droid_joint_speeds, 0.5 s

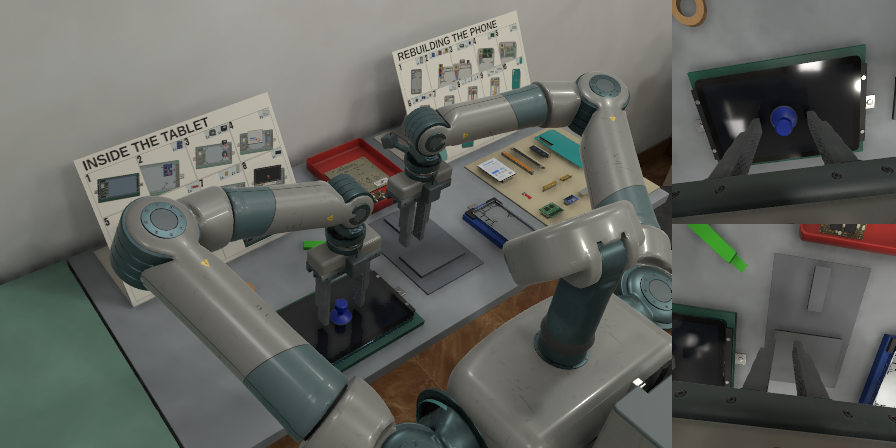R joints 109 42 -100 117 -76 86 -106, 523 -189 69, 0 0 -100, 0 -100 0, 27. L joints 115 21 -106 121 -73 74 -86, 461 37 51, 0 0 -100, 0 -100 0, 70. Torso joints 500. Camera -208 574 1022, 59 -46 -66, -59 -81 3

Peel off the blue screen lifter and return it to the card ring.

[0.00, 0.00, 0.00, 0.00, 0.00, 0.00, 0.00, 0.79, 0.00, 0.00, 0.00, 0.00, 0.00, 0.00, 0.00, 0.77, 0.001]
